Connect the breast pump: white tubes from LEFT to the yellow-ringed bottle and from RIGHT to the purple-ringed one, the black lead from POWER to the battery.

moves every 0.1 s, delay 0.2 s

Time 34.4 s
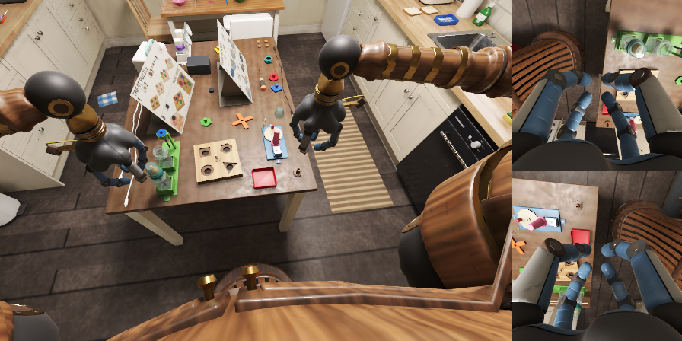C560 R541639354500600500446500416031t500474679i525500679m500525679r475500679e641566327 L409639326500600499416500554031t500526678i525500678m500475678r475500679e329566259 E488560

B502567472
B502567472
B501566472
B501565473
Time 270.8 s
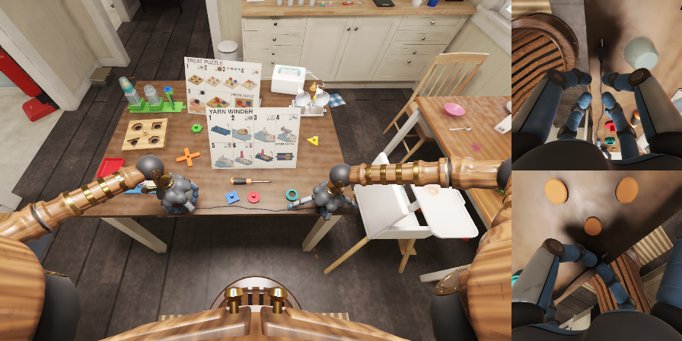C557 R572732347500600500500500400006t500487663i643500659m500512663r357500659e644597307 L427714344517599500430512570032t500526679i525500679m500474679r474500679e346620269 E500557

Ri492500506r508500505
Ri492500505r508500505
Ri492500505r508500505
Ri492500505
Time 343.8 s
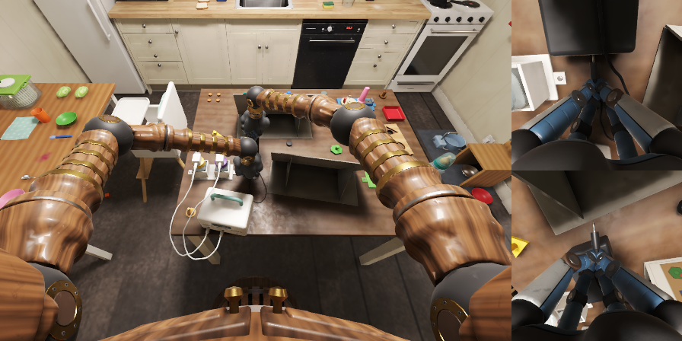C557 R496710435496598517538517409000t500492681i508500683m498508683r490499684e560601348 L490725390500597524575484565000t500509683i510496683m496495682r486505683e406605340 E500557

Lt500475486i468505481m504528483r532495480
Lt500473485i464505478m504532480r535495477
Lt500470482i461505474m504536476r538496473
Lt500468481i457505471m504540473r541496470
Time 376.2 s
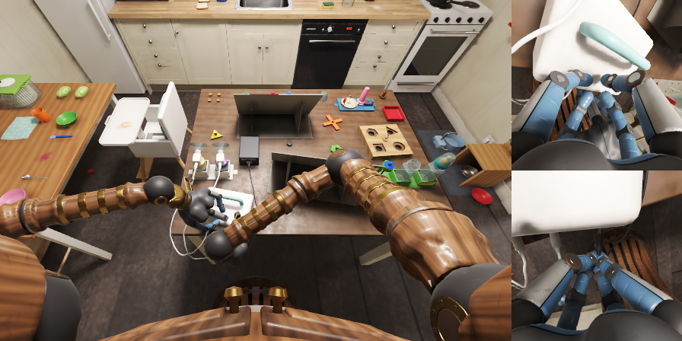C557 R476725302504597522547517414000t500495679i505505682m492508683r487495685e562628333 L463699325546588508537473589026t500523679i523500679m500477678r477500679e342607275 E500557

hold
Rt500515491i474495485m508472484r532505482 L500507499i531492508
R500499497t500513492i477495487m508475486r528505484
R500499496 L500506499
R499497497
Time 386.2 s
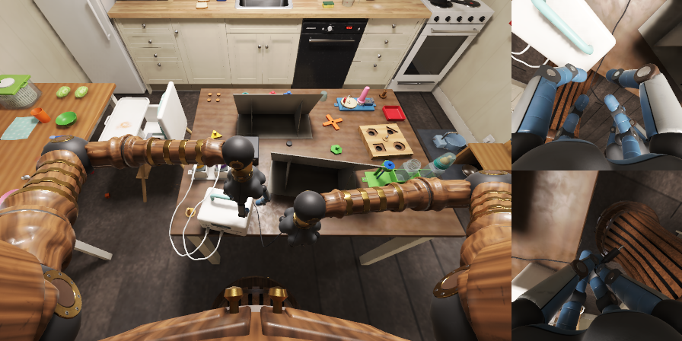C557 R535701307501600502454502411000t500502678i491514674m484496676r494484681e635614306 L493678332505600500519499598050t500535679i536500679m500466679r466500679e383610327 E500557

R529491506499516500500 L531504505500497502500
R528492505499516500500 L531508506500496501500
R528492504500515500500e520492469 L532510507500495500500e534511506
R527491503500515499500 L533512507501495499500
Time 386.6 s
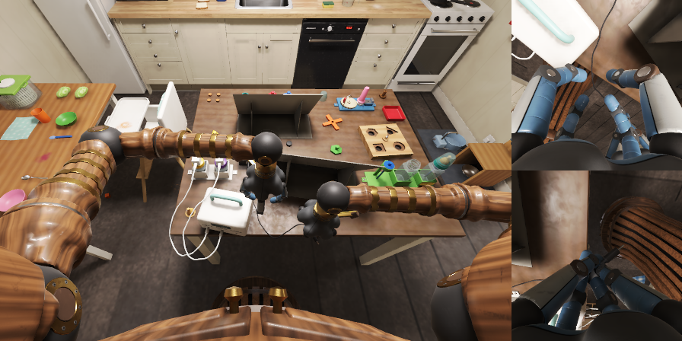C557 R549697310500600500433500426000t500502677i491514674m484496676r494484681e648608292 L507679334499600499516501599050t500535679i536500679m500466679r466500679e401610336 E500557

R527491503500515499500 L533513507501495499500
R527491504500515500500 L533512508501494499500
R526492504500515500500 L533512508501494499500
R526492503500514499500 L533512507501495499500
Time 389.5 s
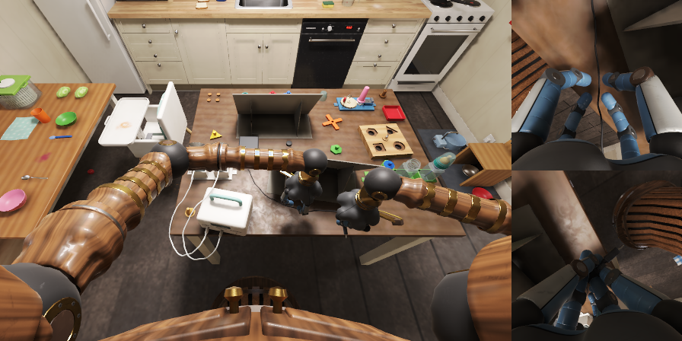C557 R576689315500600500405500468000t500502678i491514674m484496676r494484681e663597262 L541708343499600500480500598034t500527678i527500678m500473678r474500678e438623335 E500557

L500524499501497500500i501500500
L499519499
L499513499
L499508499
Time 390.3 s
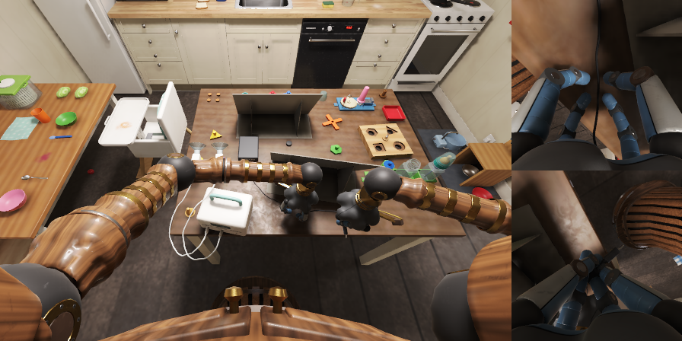C557 R576689315500600500405500468000t500502678i491514674m484496676r494484681e663597262 L541724343499600500473500596037t500529679i529500679m500472679r472500679e441631330 E500557

Lt500495500i495500500m500505500r505500500
Lt500495500i495500500
Rm516486493 Lt500495500i494500500m500505500r505500500
Lt500495500i494500500m500505500r505500500
Lt500495500i494500500m500505500r505500500
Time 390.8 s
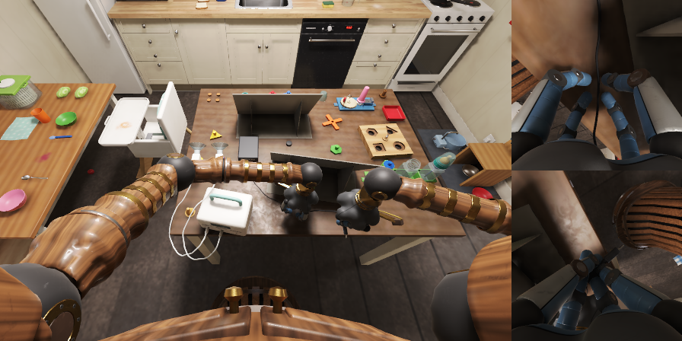C557 R576689315500600500405500468000t500502678i491514674m484496676r494483681e663597262 L541724343499600500473500596029t500524679i525500679m500476679r475500679e441631330 E500557

Lt500495500i494500500m500505500r506500500
Lt500495500i494500500m500505500r506500500
Lt500494500i494500500m500505500r506500500
Lt500494499i493500499m500506499r506500499
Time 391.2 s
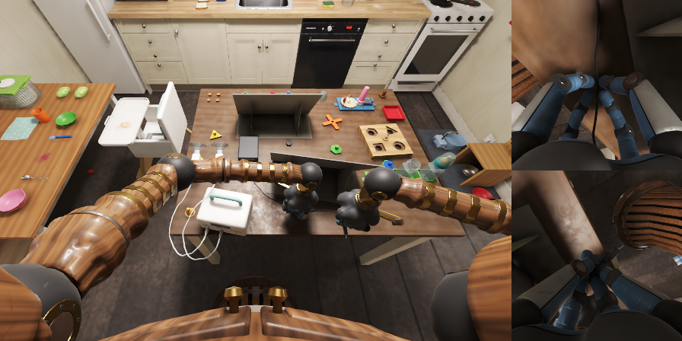C557 R576689315500600500405500468000t500502678i491514674m484496676r494483681e663597262 L541724343499600500473500596019t500519679i519500679m500480679r480500679e441631330 E500557

Lt500494500i493500499m500506500r506500500
Lt500494499i492501499m500505500r506500500
Lt500493498i497501498m500506499r506500499
Lt500491498m500508500r509500500
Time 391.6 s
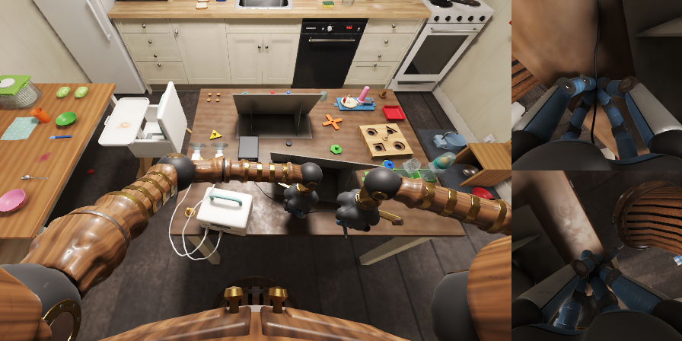C557 R576689315500600500405500468000t500502678i491514674m484496676r494483681e663597262 L541724343499600500473500596007t500513680i514499680m500486679r487500679e441631330 E500557

Lt500491499m500509500r509500499
Lt500497498m500511498r510501498
Lt500485491i481502490m499522489r522501489
Lt500475484i468502480m499535478r536501478
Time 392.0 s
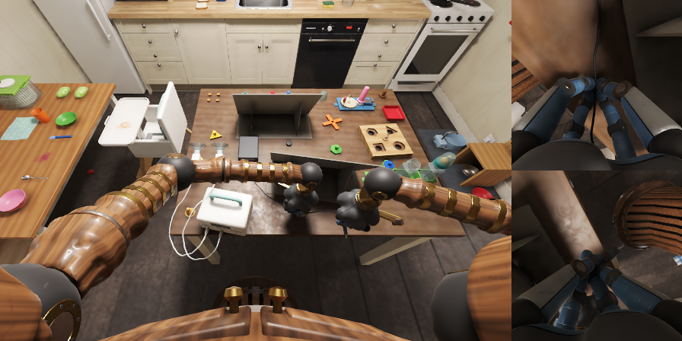C557 R576689315500600500405500468000t500502678i492514674m484496676r494483681e663597262 L541724343499600500473500596003t500510682i515498681m501488683r489499683e441631330 E500557

Lt500468478i459500470m498544467r546500467
hold
Li461499471
hold
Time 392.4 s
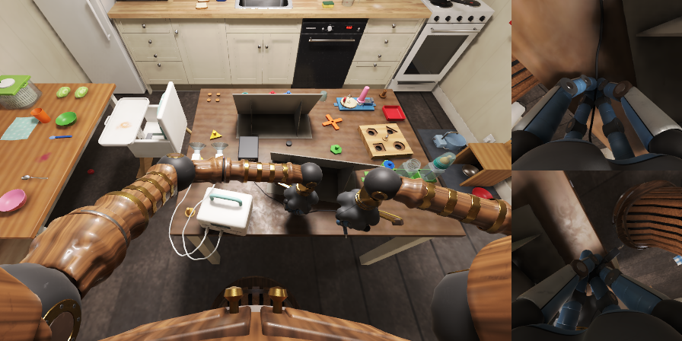C557 R576689315500600500405500468000t500502678i492514674m484496676r494483681e663597262 L541724343499600500473500596000t500510681i512501680m503491683r493499682e441631330 E500557

hold
hold
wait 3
R498501500500498500500 L498497499
R498504501500496500500 L497493499
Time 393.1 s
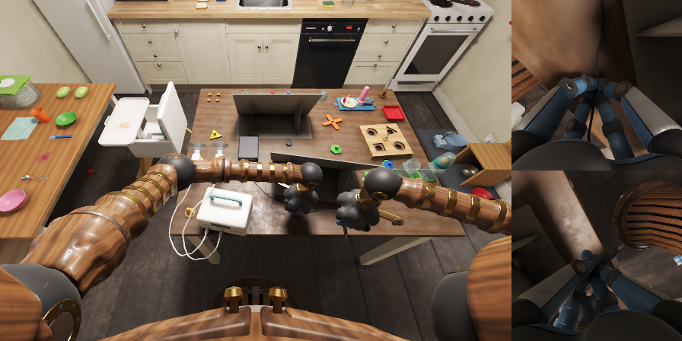C557 R576689315500600500405500468000t500502678i492514674m484496676r494483681e663597262 L541724343499600500473500596000t500510681i511501680m503491683r493499682e441631330 E500557

R497507503500492500500 L496489500500499500500
R495509505500489500500e497501511 L495485501
R494512507500486500500 L494481501500499500500e494497502
R494514509500484500500t500509494i490486494m516484491r525517486 L493479501500499500500
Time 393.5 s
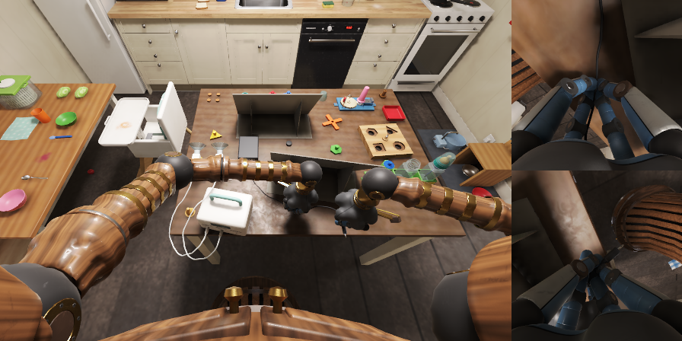C557 R575691317500600500409500459000t500502678i492514674m484496676r494483681e662597264 L540721343499600500472500596000t500510681i511501680m503491683r493499682e439630331 E500557

R494515509501484500500t500512492i486486491m516480488r529517483 L493479500500499500500
R495515509501484500500t500514491i482486488m516477485r533516480 L492479501500499500500
R494517509500483500500t500516489i480486485m516473482r535516477 L492480500500499500500
R493518510500483500500t500519487i476486482m516470479r539516474 L491480501500498500500
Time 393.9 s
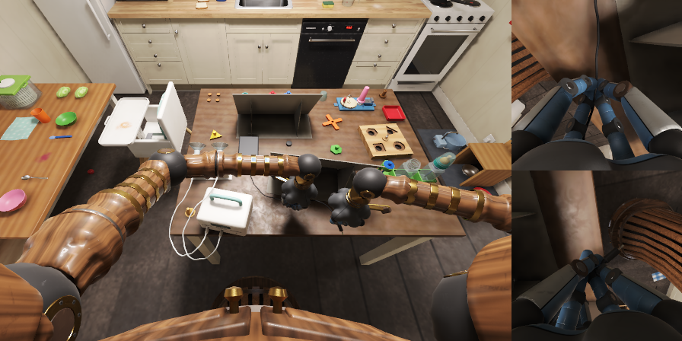C557 R573698321500600500421500439000t500503677i491514673m484496676r495484680e660597272 L538711343500600500471500596000t500510681i511501680m504491683r493499682e435628332 E500557

R493520510500484500500t500521485i473486479m516467475r542517470 L490481502
R493521510501484500500 L490481501499499500500
R493521510501483501500 L490482501500498500500
R493521510501483501500 L489482502500498501500
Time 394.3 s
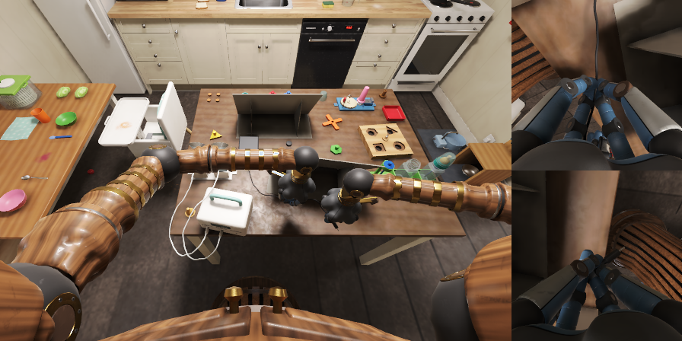C557 R571707326500600499439500421000t500503677i490514673m483495675r496483680e657597282 L534703344500600500469500595000t500510681i511501680m504491683r493499682e431626333 E500557

R494521510501484500500 L489482501
R495520509500486500500 L490483501500499500500
R495519507500489500500 L491485501500498500500
R496518505501492500500 L492486501
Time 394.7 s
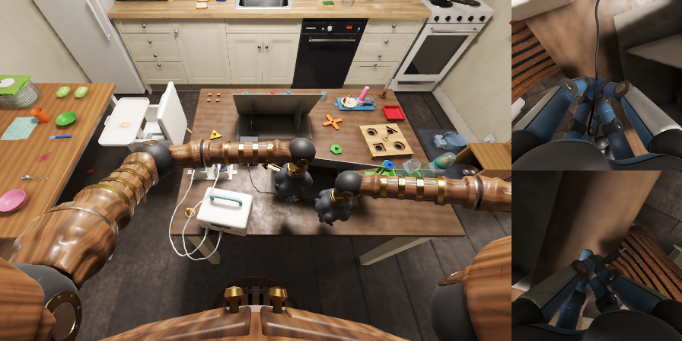C557 R568717330500600500461500408000t500503677i490514673m483495675r496483680e653598291 L530695345500600500467500594000t500510681i511501680m504491683r493499682e427623335 E500557

R497516502501495500500 L494489500500499500500
R499513500 L495491499
R499508499t500518487i477486482m517471479r538517474 L497493499
R499504499t500512492i485486490m517479487r529517482 L498496499
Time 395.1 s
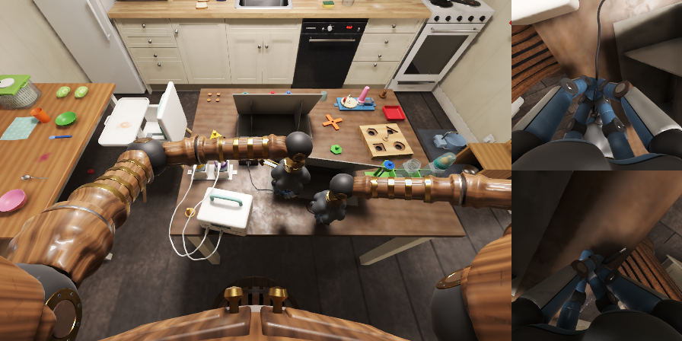C557 R567725333500600500471500404000t500503677i490514673m483495675r496483680e649601295 L527690346500600500465500594000t500510681i511501680m504491683r493499682e424621335 E500557

Rt500507496i493486496m517487493r521517489 L498498499
R499500499
Ri493486496
hold
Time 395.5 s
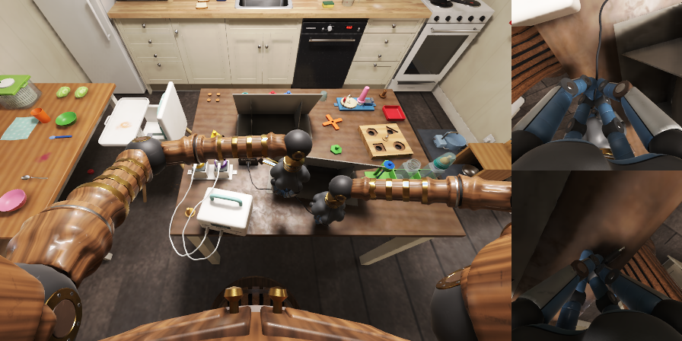C557 R567727333500600500471500404000t500503677i490514673m484496676r495483680e648602296 L527689346500600500465500594000t500510681i511501680m504491683r493499682e423621336 E500557

Ri493489496m513487493r521514489
Rt500496501i501489501m513495498r514513493
Rt500485502i519489506m513513503r496513498
Rt500475501i531491508m513527504r482514499
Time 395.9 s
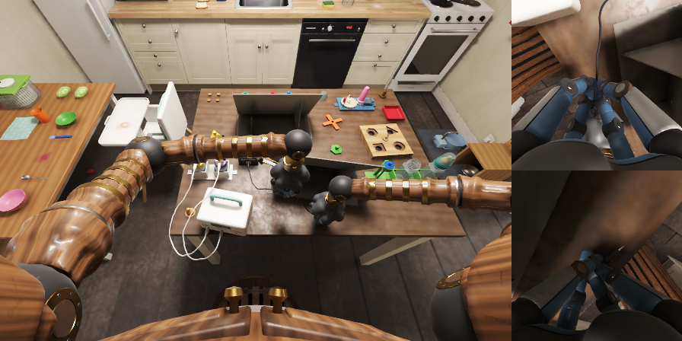C557 R567727333500600500471500404000t500503677i490514673m484496676r495483680e648602295 L527689346500600500465500594000t500510681i511501680m504491683r493499682e423621336 E500557

Rt500475502i537488508m516529502r477517500
Rt500481503i523491502m513527503r486515498
Rt500491501i510495499m505512501r493506499
Rt500497499i502497499r499502500
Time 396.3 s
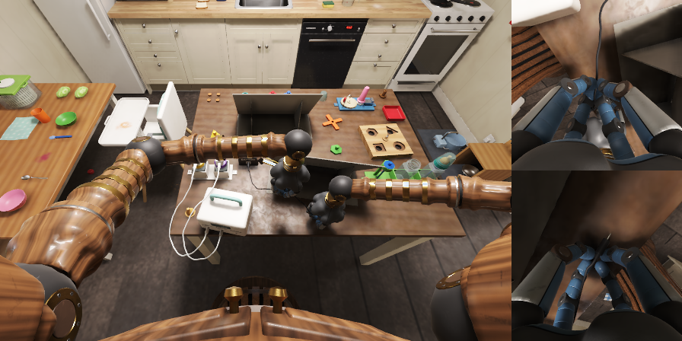C557 R567727333500600500471500404019t500480678i521504680m497518678r477497679e648602295 L527689346500600500465500594000t500510681i511501680m504491683r493499682e423621336 E500557

Rt500498500
hold
hold
hold
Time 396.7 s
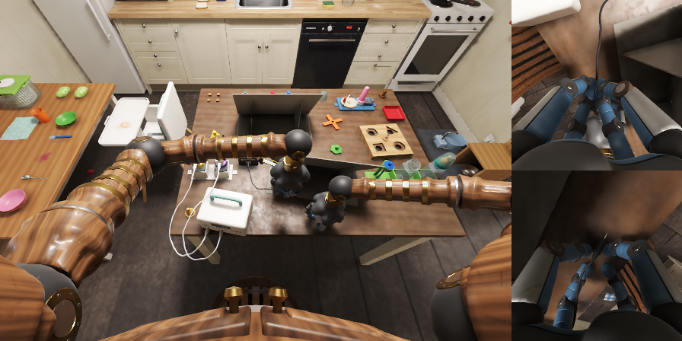C557 R567727333500600500471500404031t500475678i526500679m500526678r474500679e648602296 L527689346500600500465500594000t500510681i511501680m504491683r493499682e423621336 E500557

R499499500500503500500
R499499500500507500500
R499499499500510500500
R499499499500513500500e500512489
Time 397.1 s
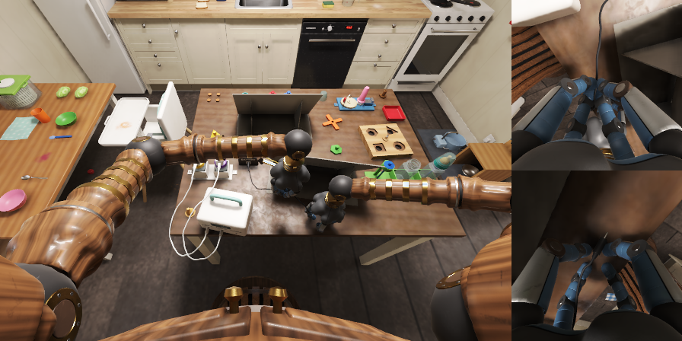C557 R567727333499600500468500405032t500474679i526500679m500526678r474500679e648603295 L527689346500600500465500594000t500510681i511501680m504491683r493499682e423621336 E500557

R499499500500515500500
R499499500500515499500
R498499500500515499500
R499498500501515500500
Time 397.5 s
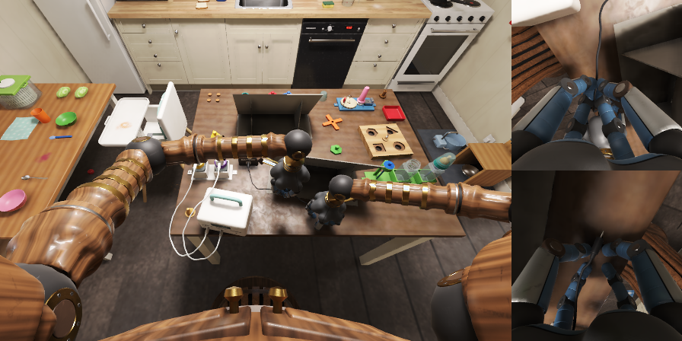C557 R567727333499600500449499414032t500474679i526500679m500526678r474500679e649607291 L527689346500600500465500594000t500510681i511501680m504491683r493499682e423621336 E500557

R499499499501515500500
R499499499500515500500
R498499500500512500500
R499499500500508499500
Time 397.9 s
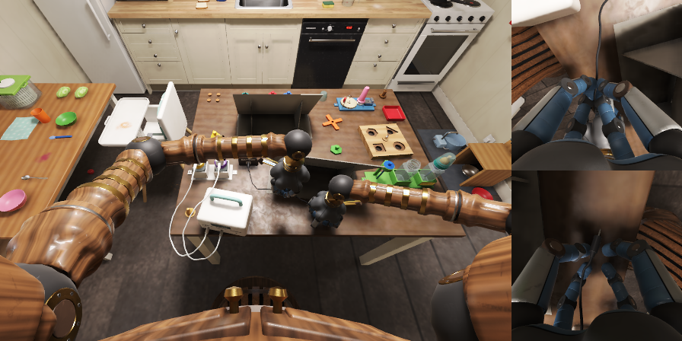C557 R567727333500600500431500428032t500474679i526500679m500526678r474500679e649612285 L527689346500600500465500594000t500510681i511501680m504491683r493499682e423621336 E500557

R499499499500504499500
R499499499
hold
R499499499
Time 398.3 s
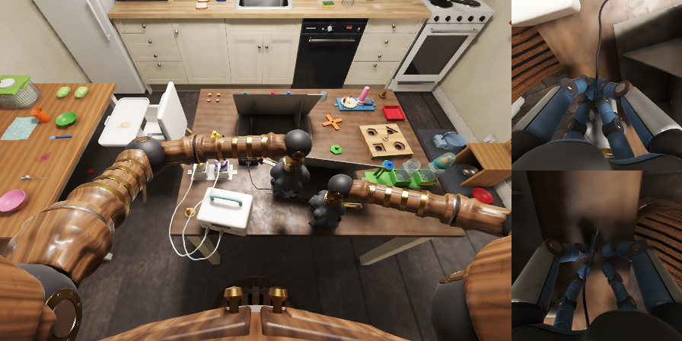C557 R567727334500600500423500436032t500474679i526500679m500526678r474500679e648615283 L527689346500600500465500594000t500510681i511501680m504491683r493499682e423621336 E500557

hold
R499499500501502502500 L498500499
R499498501502504504500 L498501500
R500497501502506506500 L497503500
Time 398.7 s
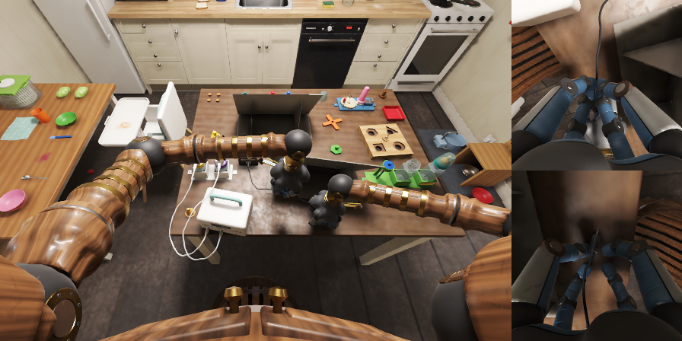C557 R567727334500600500423500436032t500474679i526500679m500526678r474500679e648615283 L527689346500600500465500594000t500510681i511501680m504491683r493499682e423621336 E500557

R500497501503508509500 L497504499
R499497502503509510500 L497504499
R500496502503509509500 L496503500
R500496502502509509500 L495503500
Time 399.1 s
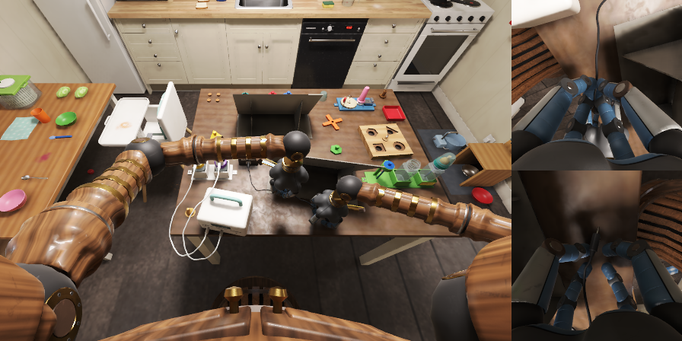C557 R567726335489599504417493444032t500474679i526500679m500526678r474500679e651616275 L526691346500600500465500594000t500510681i511501680m504491683r493499682e422621335 E500557

R499497502502509510500 L496503500
R500498502502507508500e501506479 L497503500
R500498501501505506500 L497502499
L498501499
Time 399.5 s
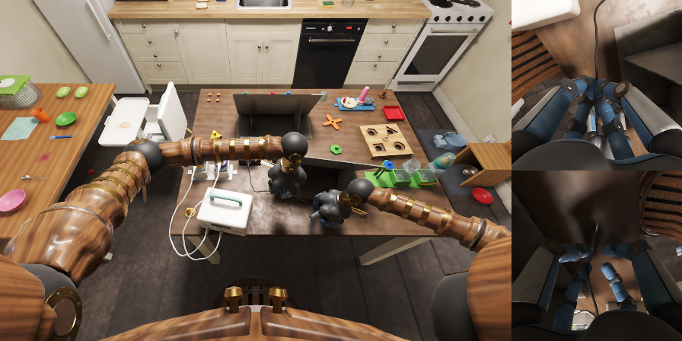C557 R566725337477597509412484455032t500474679i526500679m500526678r474500679e653618264 L525692347500600500465500594000t500510681i511501680m504491683r493499682e421622335 E500557

hold
hold
hold
hold
